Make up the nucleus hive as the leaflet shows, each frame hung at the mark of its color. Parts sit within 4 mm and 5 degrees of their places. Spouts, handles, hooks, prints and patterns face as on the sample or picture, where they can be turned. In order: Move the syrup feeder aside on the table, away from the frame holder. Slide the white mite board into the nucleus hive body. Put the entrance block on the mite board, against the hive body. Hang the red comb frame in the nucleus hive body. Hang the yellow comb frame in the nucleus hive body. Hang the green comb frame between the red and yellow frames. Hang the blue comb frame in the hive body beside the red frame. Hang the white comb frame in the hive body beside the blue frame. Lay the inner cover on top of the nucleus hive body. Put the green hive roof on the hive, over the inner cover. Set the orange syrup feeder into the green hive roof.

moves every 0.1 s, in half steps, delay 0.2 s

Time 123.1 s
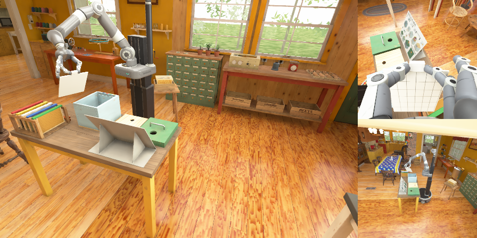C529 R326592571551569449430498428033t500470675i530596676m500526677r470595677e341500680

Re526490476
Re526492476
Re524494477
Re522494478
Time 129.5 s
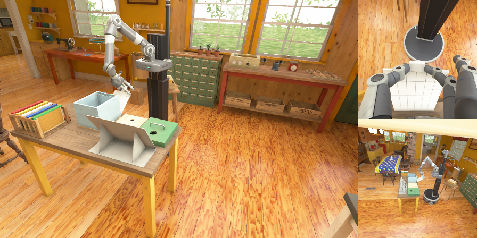C529 R375669687521588543591498460033t500470675i530596676m500526677r470595677e366522704

R523558529467506510500e496500506
R521556521469506509500e508504480
R519546515474506506500e520508459
R514540511479504506500e534512438
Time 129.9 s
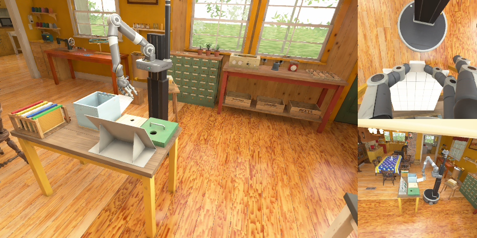C529 R380683694515597519589495455033t500470675i530596676m500526677r470595677e364520709

R513534507480502505500e545516428
R510526506487502504500e547518429
R504516503491500504500e538516447
R501510502493500504500e525512465
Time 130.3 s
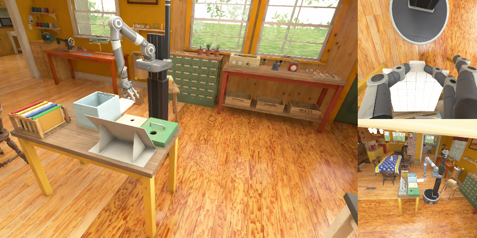C529 R384691697512599504588491453033t500470675i530596676m500526677r470595677e370523697

Re515508481
hold
hold
hold
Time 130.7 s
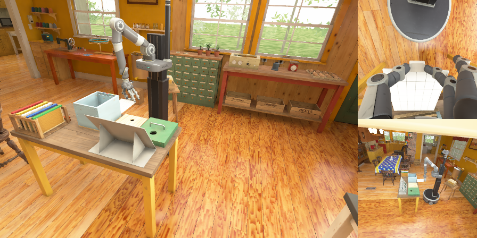C529 R384693697510600500588491453033t500470675i530596676m500526677r470595677e376526689

R499502498498500501500
R499504494496500500500
R498506492496500500500
R498506492496500500500
R498506492496500502500
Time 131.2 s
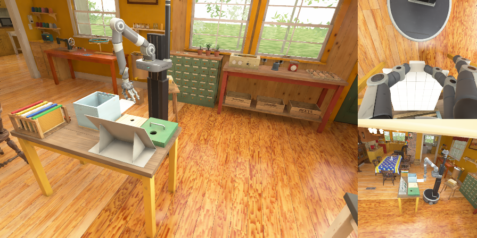C529 R384694696510600499588491453033t500470675i530596676m500526677r470595677e376527688

R500504491496502502500
R500502491
R497500490496500502500
R497498490
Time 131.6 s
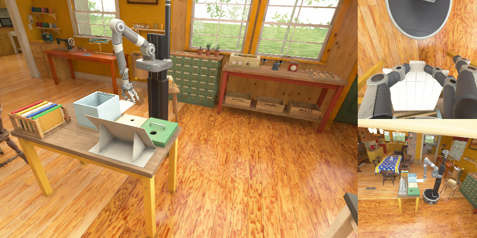C529 R384695694509600496588490453033t500470675i530596676m500526677r470595677e377528686

R499500489497498504500
R500504487497498508500
R500508487497496513500
R497508486496496511500
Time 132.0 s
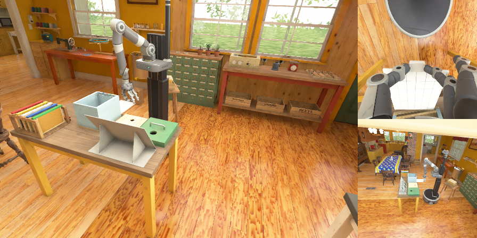C529 R383695693507600495588491453033t500470675i530596676m500526677r470595677e379528684

R494506487496494506500
R488506490496494504500e523512479
R487506493497494504500e517510485
R490504494497494504500e504506494
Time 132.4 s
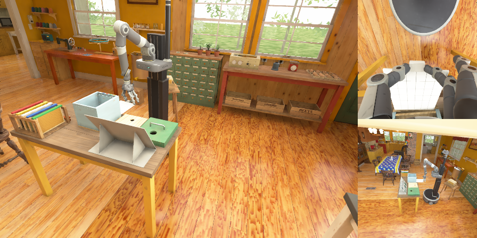C529 R383697691501600494590496456033t500470675i530596676m500526677r470595677e387531677

R489502496e497504499
R487502497498496501500e496504500
R489502496498496501500
R489502496498496501500
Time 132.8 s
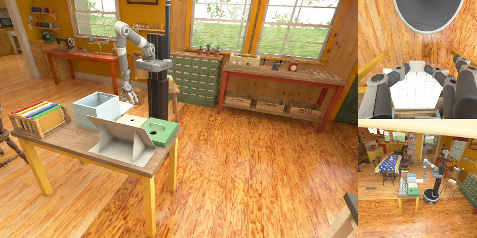C529 R381698691500600492592497460033t500470675i530596676m500526677r470595677e388533675

R487502497498496501500
R486500498498496501500
R487500496498496501500
R487502496498496501500
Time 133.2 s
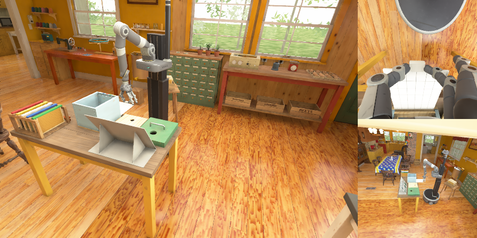C529 R378699691500600492593497463033t500470675i530596676m500526677r470595677e387534675

R487504493496498502500
R488504490496498502500
R490504489496498502500
R500500500500500500500
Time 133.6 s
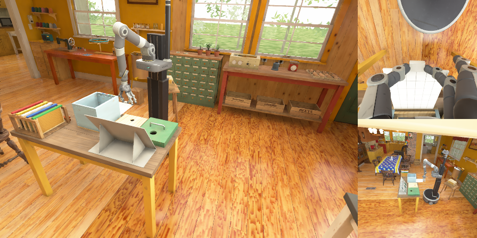C529 R376699691500600491594497465033t500470675i530596676m500526677r470595677e385534676

R502496499500500500500
hold
hold
hold
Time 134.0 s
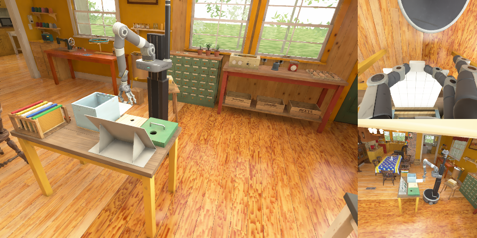C529 R376699690500600491594497466033t500470675i530596676m500526677r470595677e385534676

hold
R499498503498498501500
R502494504499500498500
R507492505501504497500
R511492508503504496500
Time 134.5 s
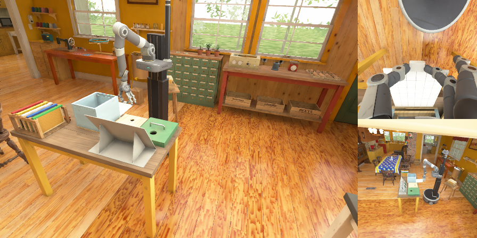C529 R376699690499600490594497466033t500470675i530596676m500526677r470595677e385534675

R511492508503504496500
R511490508503506496500
R511490508503506496500
R511492508502504495500
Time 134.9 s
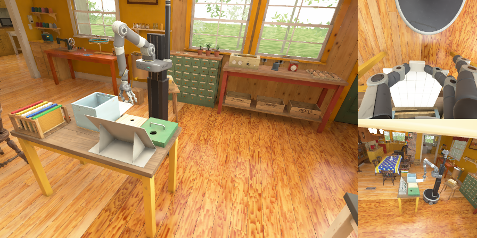C529 R378697692502600493593495463033t500470675i530596676m500526677r470595677e384532678

R510492506502504495500
R508492507503506496500
R511492508503506496500
R511492508503504496500
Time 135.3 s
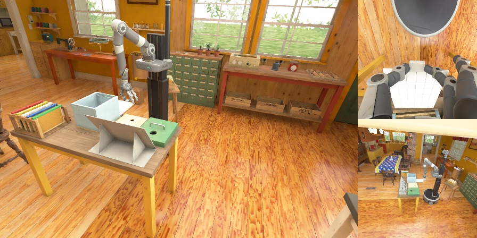C529 R380696693505600495591493459033t500470675i530596676m500526677r470595677e381529682

R511492508503504496500
R511492508503504496500
R508492507503504496500
R505494506503504496500
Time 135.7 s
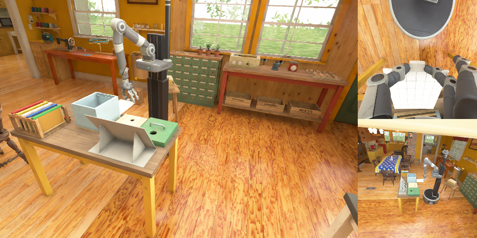C529 R383694695508600497589492456033t500470675i530596676m500526677r470595677e380527685

R504498503
hold
R502498499
hold
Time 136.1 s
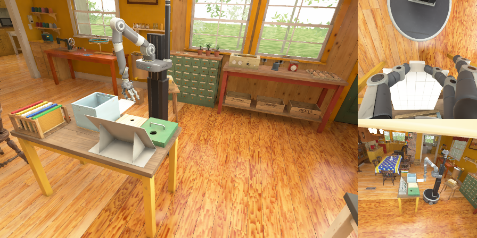C529 R384693696509600499588491454033t500470675i530596676m500526677r470595677e377526688

hold
R499500498
R500502496497502499500
R500502491
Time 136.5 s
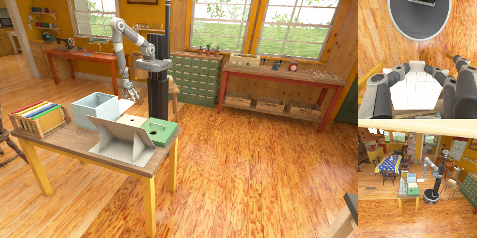C529 R384693696510600499588491454033t500470675i530596676m500526677r470595677e377526688

R501502488498500501500
R502504490498500501500
R502504490496502502500
R500502491
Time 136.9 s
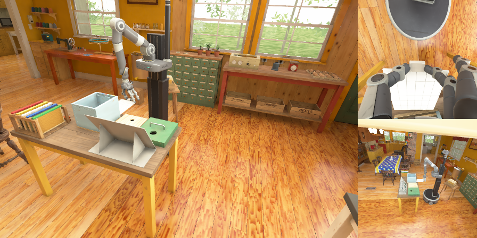C529 R384694694510600497588490453033t500470675i530596676m500526677r470595677e377526688

R500502491
R499504489498500501500
R501504488496502500500
R501502488
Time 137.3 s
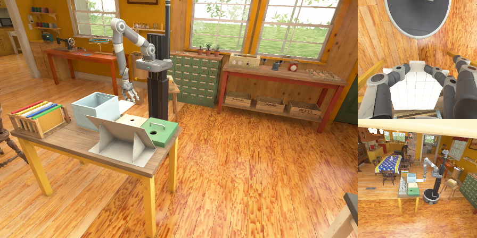C529 R384695692509600496587490452033t500470675i530596676m500526677r470595677e378527686

R499500489
R499500489498500501500
R497500490
R497500490497500504500
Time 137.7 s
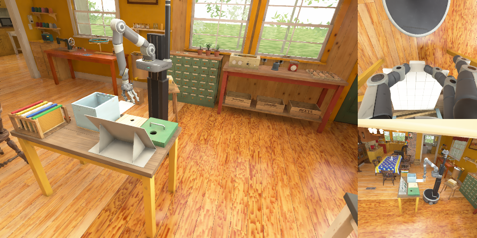C529 R384695690509599494587490452033t500470675i530596676m500526677r470595677e379528685

R499500489498500505500
R503504492499498507500
R501508493498496510500
R498508492496496511500
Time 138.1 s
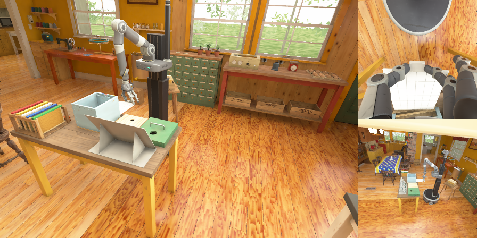C529 R384696687506600494587492452033t500470675i530596676m500526677r470595677e382528682

R495506494497496508500
R492504497498494505500
R488504499497494504500
R490504498496494502500
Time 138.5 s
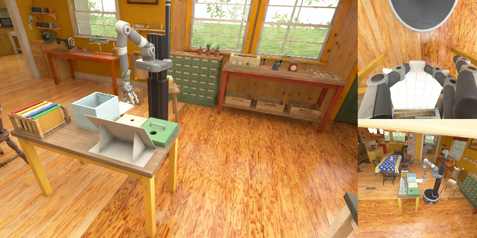C529 R383697686500600492589496455033t500470675i530596676m500526677r470595677e391531675

R491502500
R489502501498496501500
R488502499498494501500
R488502499498494501500
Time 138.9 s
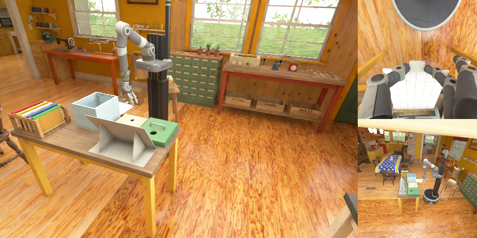C529 R381698686499600491591497458033t500470675i530596676m500526677r470595677e391532674

R489500501
R489500501498496501500
R488500499498494501500
R490502498
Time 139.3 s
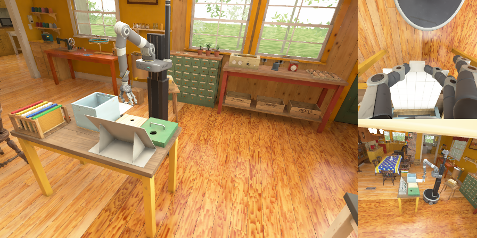C529 R378699686499600490592497461033t500470675i530596676m500526677r470595677e389533674

R491504496498496501500
R491504496
R493504495497498499500
R496504496
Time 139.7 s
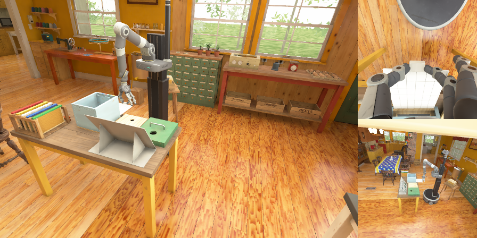C529 R376699685499599489594497465033t500470675i530596676m500526677r470595677e388534674

R496502497498500501500
hold
hold
hold
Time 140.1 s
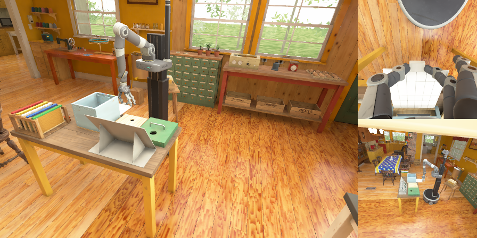C529 R375700684499599488594497465033t500470675i530596676m500526677r470595677e387535674

R496500488494500501500
R491500473490500503500
R484500459488500504500
R482498451487500504500
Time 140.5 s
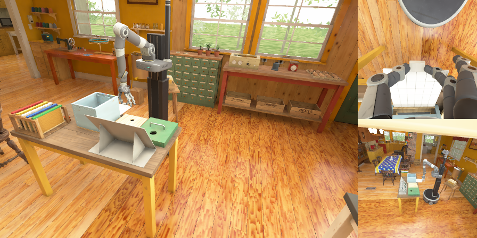C529 R375700683499599486594496465033t500470675i530596676m500526677r470595677e387535674

R481498449485502505500
R482500446483500506500
R481500449483500506500
R481500449485502505500
